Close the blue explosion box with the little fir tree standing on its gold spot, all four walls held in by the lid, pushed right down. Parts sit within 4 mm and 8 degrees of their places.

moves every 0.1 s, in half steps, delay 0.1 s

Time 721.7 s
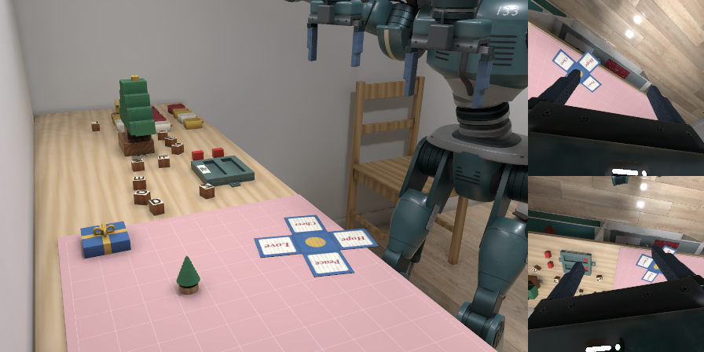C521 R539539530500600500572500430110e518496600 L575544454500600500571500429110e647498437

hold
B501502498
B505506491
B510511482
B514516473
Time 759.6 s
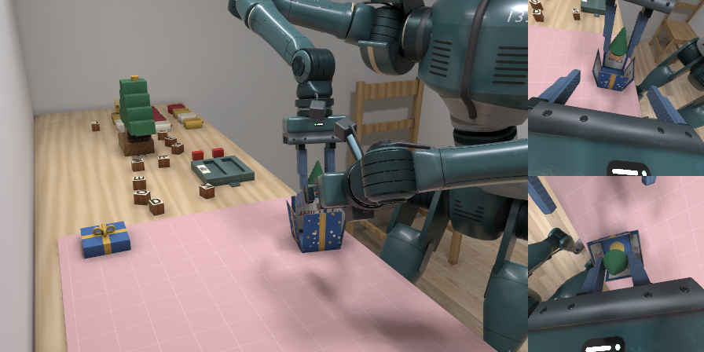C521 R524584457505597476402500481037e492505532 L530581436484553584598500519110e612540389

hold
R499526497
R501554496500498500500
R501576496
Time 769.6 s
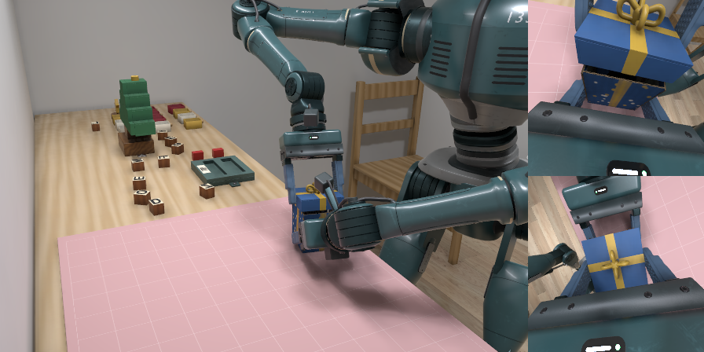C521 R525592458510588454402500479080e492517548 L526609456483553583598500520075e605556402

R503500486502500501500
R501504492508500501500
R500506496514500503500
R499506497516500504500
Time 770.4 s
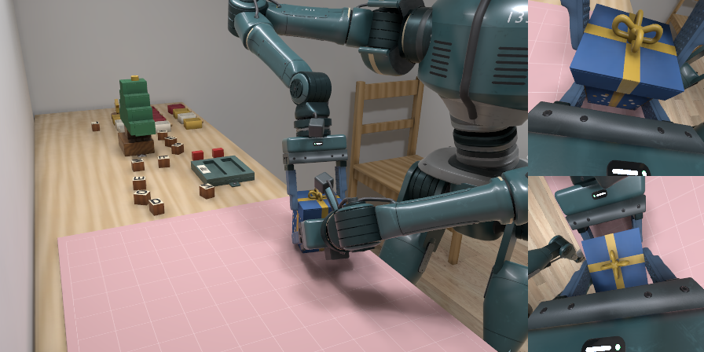C521 R525593455507594466402500479080e490514536 L526609456483553583598500520075e605556402

R500500500
hold
R499506502
R499512504502500501500
R499516502
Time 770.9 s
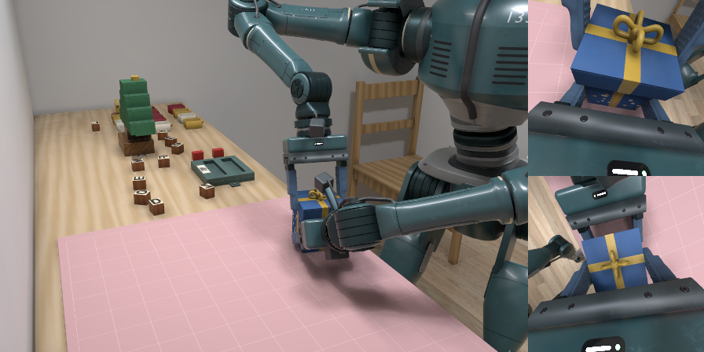C521 R525594456507594466402500479080e490514536 L526609456483553583598500520075e605556402

R500514500
R500510500
R500506500
R500504500
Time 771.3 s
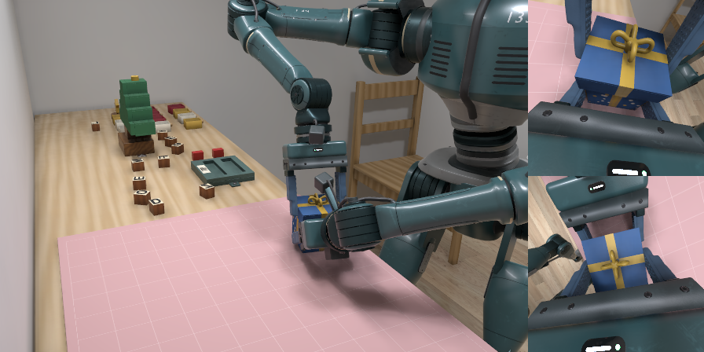C521 R525597456507594467402500479080e490515535 L526609456483553583598500520075e605556402

hold
hold
R499504502500500500523 L500500500500500500535
hold
hold
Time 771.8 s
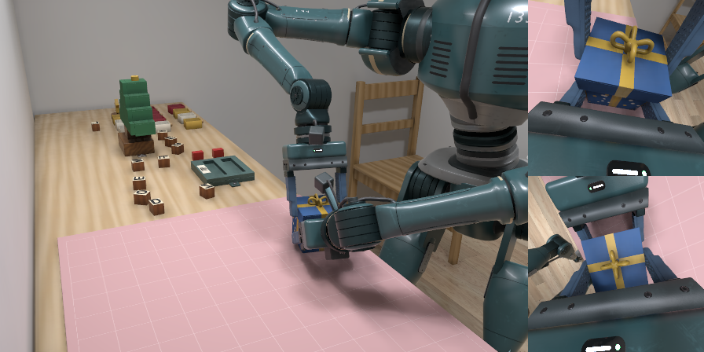C521 R525597456507594467402500479086e490516535 L526609456483553583598500520076e605556402

hold
hold
hold
hold
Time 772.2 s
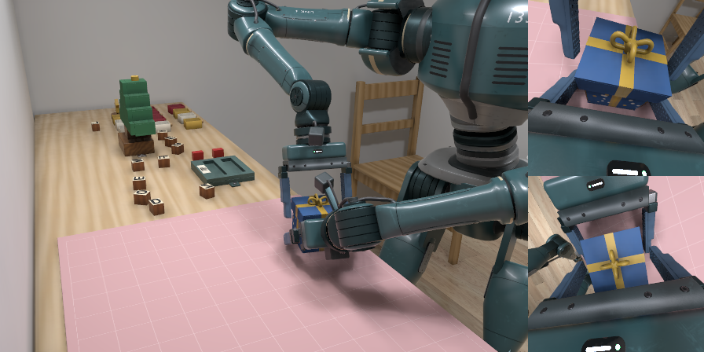C521 R525597456507594467402500479103e490516535 L526609456483553583598500520110e605556401

hold
R500484500 L504498484
R500460500 L509492454
R496430511e508466531 L515476425
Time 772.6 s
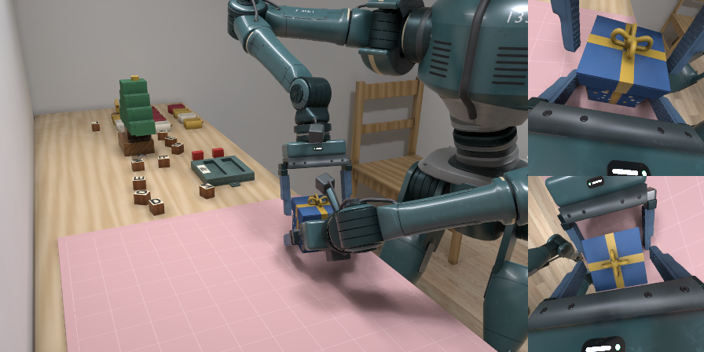C521 R525595456507594467402500479103e490515535 L526609454483553583598500520110e606556401

R492404533502502501500 L520454407
R491404546 L518438411
R492426544 L513438432
R493456529 L506454462
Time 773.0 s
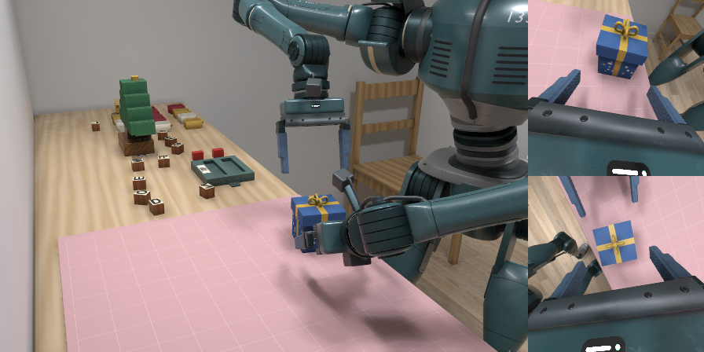C521 R524576463506594467402500480103e493509547 L530598435483553583598500520110e611550394

R496482511 L504480484
hold
hold
hold
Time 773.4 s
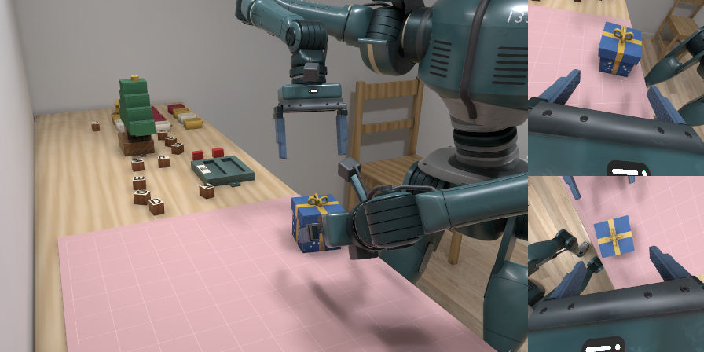C521 R523572466507594467402500479103e494509553 L531594432483553583598500520110e613547391

hold
hold
hold
hold
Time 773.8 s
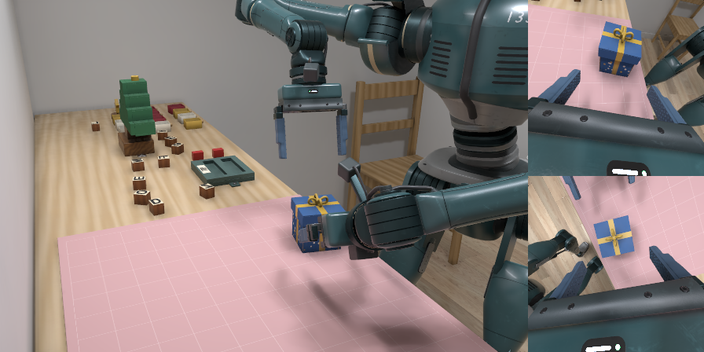C521 R523572466507594467402500479103e494509553 L531594432483553583598500520110e613547392

hold
hold
hold
hold
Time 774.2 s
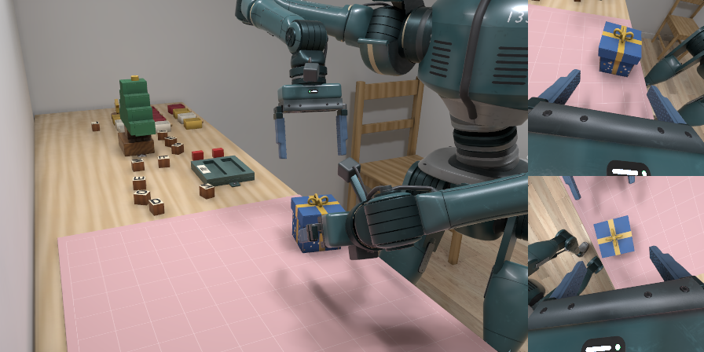C521 R523572466507594467402500479103e494509553 L531594432483553583598500520110e613547392

done
